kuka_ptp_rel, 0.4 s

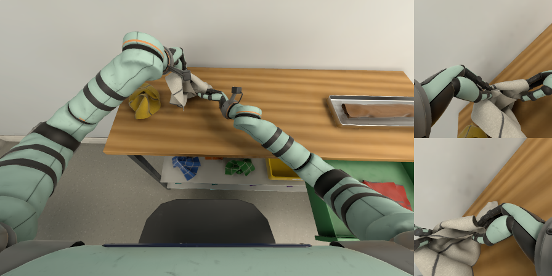R joints 33 25 -40 101 23 -37 148, 541 20 919, 30 95 0, 83 -26 -50, 20, tips 13 23 105, 18 55 106, 3 56 105. L joints 54 35 -35 115 57 -103 86, 546 77 1004, 23 -14 -96, -96 12 -25, 0, tips 14 -32 105, 22 -41 105, 2 -40 106. Torso joints 248. Base. Head 0 55. Camera 125 0 1355, 47 0 -88, 0 -100 0

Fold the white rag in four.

R: PTP_REL {A1 0.37, A2 -0.45, A3 -0.02, A4 -0.52, A5 -0.02, A6 -0.07, A7 -0.06}
R: GRIP(2.7)
R: SET_thumb({thumb_x -0.6, thumb_y 9.6, thumb_z 0.1})
R: SET_index({index_x 0.0, index_y -11.1, index_z 0.2})
R: SET_middle({middle_x 0.0, middle_y -8.3, middle_z 0.1})
